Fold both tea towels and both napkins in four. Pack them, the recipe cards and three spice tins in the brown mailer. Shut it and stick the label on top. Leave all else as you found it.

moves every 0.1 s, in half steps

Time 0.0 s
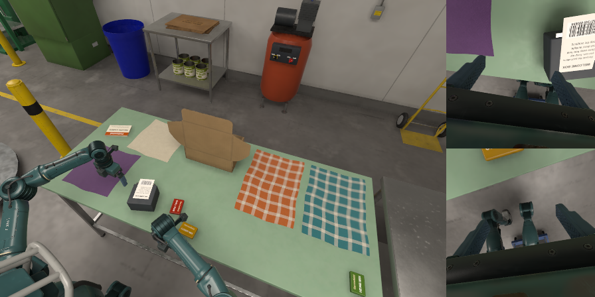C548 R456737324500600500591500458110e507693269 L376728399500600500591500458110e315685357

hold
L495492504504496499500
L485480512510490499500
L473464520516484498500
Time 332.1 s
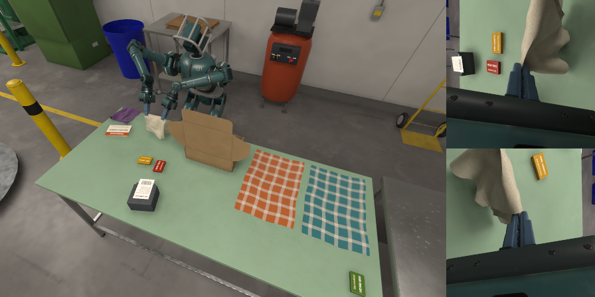C548 R388726517497574433473435429002e358664620 L414724507458574448527565571002e509674554

L500500500492500503500
hold
L500500500
hold
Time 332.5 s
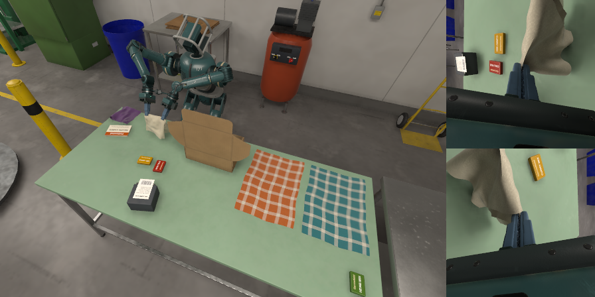C548 R388726517496573432473433430002e357665620 L414724507458573446527567570002e509673555

hold
hold
hold
hold
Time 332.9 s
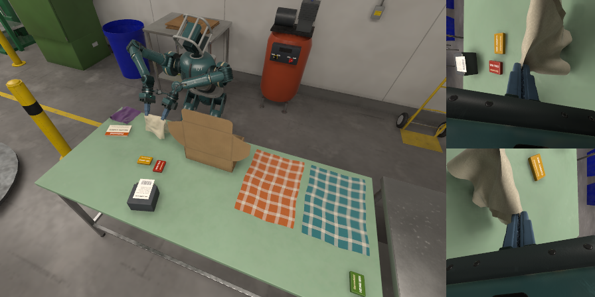C548 R388726517496573432473434430002e357665620 L414724507458573446527567570002e509673555

hold
hold
hold
R494500483e494516489 L491500482
R486502467498500501500e490532478 L486502467
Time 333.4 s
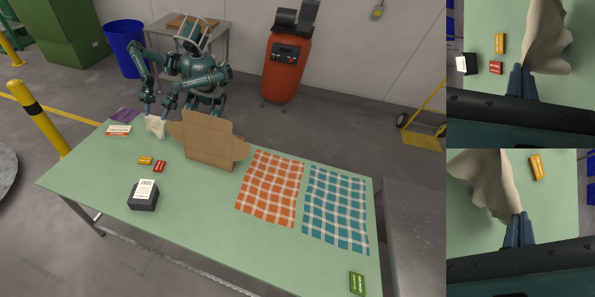C548 R388725516496573432473433430002e357666619 L414724506458573446527567570002e509674554

R486514467 L486514467
R491522480 L493520479499500503500
R503520503 L503520503
R509514525500500500500e486506509 L511514524
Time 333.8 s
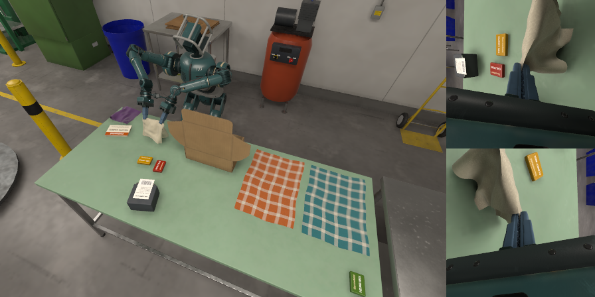C548 R386729511496573431473433431002e356670616 L412728501457573446526567569002e507677553

R518508547e471510521 L518508545
R522506558e464514525 L522504558
R524506562e471506527 L524506562
R522510558e474508524 L524508557
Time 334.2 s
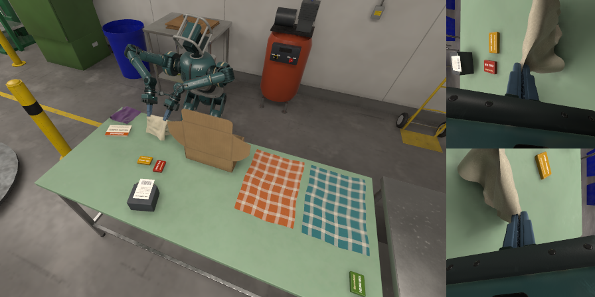C548 R390731522496572431473433431002e350672621 L416729512457572446526567569002e512673555

R523516553e472522516 L523516553
R522526550501498502500e460556506 L522522550497500499500
R521532548499498503500e448598497 L518530547
R518534545e451620492 L516532545498500501500e508496504
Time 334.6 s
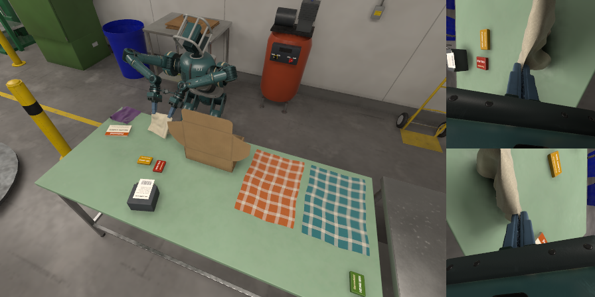C548 R394735533496572431475432431002e342683622 L420733523457572445526568568002e516672556

R515534542496500501500e463620492 L516534541498500501500e504500501
R513536538e475610496 L516536541498500501500e503504497
R514540535496500501500e486602496 L516540539498500501500e499512492
R514544535496500501500e494594500 L513542538498500501500e497514491
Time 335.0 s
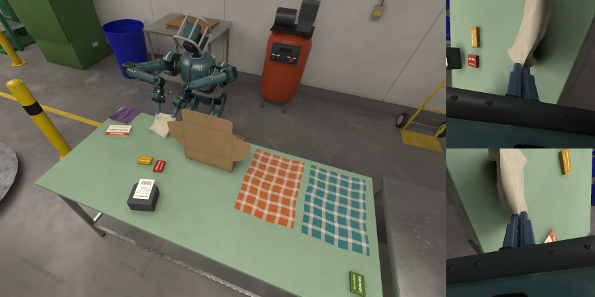C548 R397742541495571429475431432002e336706621 L424741531456571444526569567002e516673555

R515544537496500501500e497586503 L514542535496500501500e494516489
R515544537e500580506 L515544537e492520488
R514542535498500501500e503574509 L515544537e490520489
R514542535e506566511 L514542535e488522489
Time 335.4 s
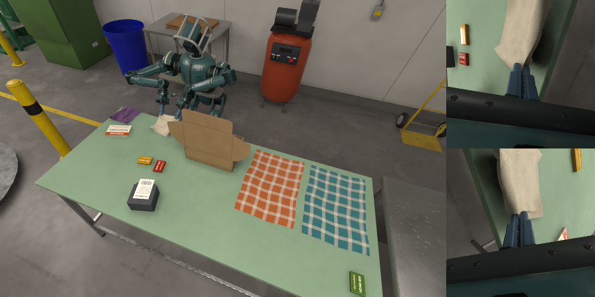C548 R400751549495569428475429434002e336723623 L427750539456569443525571566002e515677553

R514540533e506558511 L512538534e488520489
R513536530e506550511 L513536530e488520489
R508528523e506538511 L510528522e488516491
R506520517e505526509 L506520517e492512494
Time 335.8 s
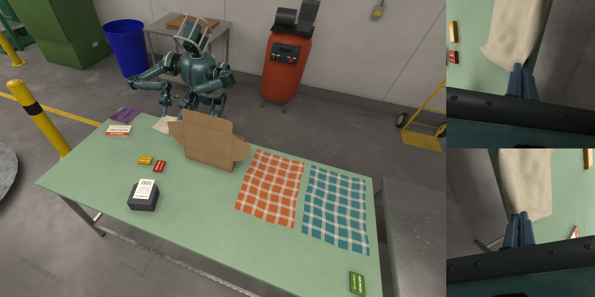C548 R402758555495569428474429434002e337733625 L429757545456569443525571566002e512681551

Re501514504 L503510509e494510496
Le499504498
R502500499 L500500500
hold
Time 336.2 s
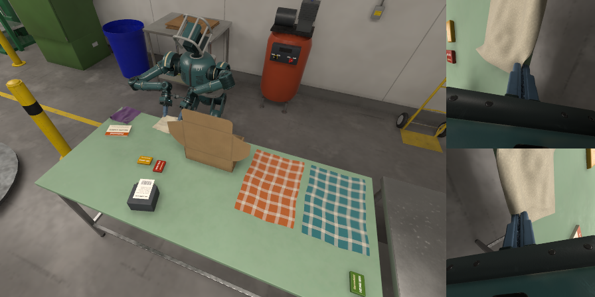C548 R403760556495569428475429434002e338735625 L429759546456569443526571566002e512682551

hold
hold
R503502508 L502500506
R504502511 L504502511
R503502509e499512504
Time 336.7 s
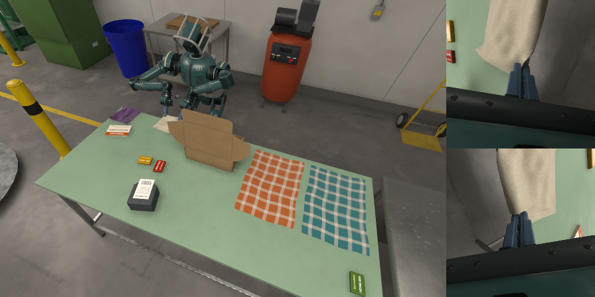C548 R403760558495569428475429434002e338735626 L430759547456569443526571566002e511682551

hold
hold
hold
R500500500500500500540 L502500499501500502540
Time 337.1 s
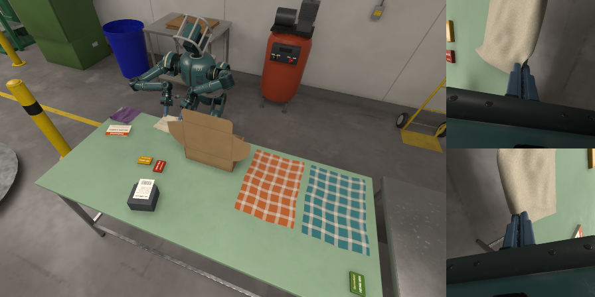C548 R403760558495569428475429434002e338737626 L430759548456569443526571566002e511682551

R500500500500500500540 L502500499500500500540
R500500500500500500539 L501500502500500500540
L498500501
hold
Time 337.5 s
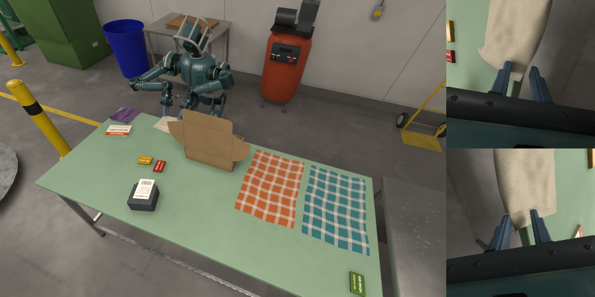C548 R403760558495569428475429434036e338737626 L430759548456569443525571566036e512682550

hold
hold
hold
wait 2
R509498520e504514501 L509498520
